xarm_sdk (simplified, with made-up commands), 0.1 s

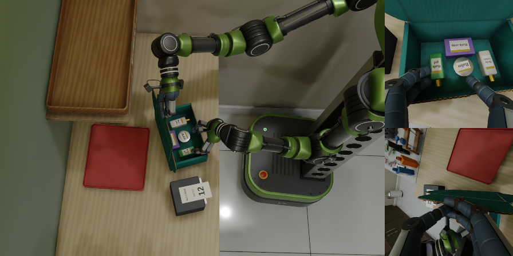R 674 217 1133, 3 52 -85, 45 -77 -45, 0, tips 0 -4 140, 12 0 145, -12 1 145. L 558 218 911, 57 12 -81, 21 -98 0, 63, tips 0 41 146, 12 -40 146, -12 -40 147. Base. Camera 606 783 2468, -2 -37 -93, -99 -10 6
right.set_servo_cartesian([673.6, 216.5, 1133.4, -152.1, -15.0, 22.6])
right.set_gripper_position(0)
right.move_thumb(0.0, -4.1, 140.0)
right.move_index(11.5, 0.2, 144.7)
right.move_middle(-11.5, 1.0, 145.1)
left.set_servo_cartesian([558.1, 218.4, 911.4, 179.7, -35.8, 12.2])
left.set_gripper_position(426)
left.move_thumb(0.0, 40.6, 145.9)
left.move_index(11.5, -39.8, 146.4)
left.move_middle(-11.5, -39.7, 146.5)
base.move(0.0, 0.0, 0.0)

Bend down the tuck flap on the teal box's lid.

right.set_servo_cartesian([659.3, 210.7, 1130.5, -152.1, -14.8, 22.6])
right.set_gripper_position(1)
right.move_thumb(0.0, 5.9, 136.0)
right.move_index(11.5, -7.8, 140.7)
right.move_middle(-11.5, -8.1, 140.1)
left.set_servo_cartesian([557.9, 218.5, 910.6, 180.1, -35.9, 11.8])
left.set_gripper_position(434)
left.move_thumb(0.0, 41.7, 146.2)
left.move_index(11.5, -39.7, 146.5)
left.move_middle(-11.5, -39.6, 146.5)
